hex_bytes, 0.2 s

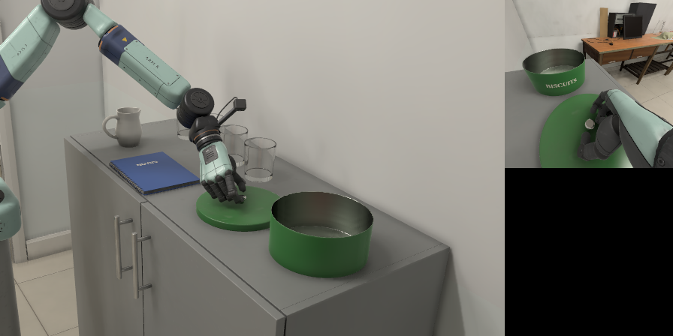R 9 560 1172, 56 83 -4, -8 0 -100, 25, tips 16 18 106, 17 72 108, 6 44 73, -10 40 70, -22 40 58. Camera 590, 2 38 92, 100 -5 0

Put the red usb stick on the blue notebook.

96B8866DE8117D47E9C8B80A81B80280080080080080580E8007FE7E9800800800
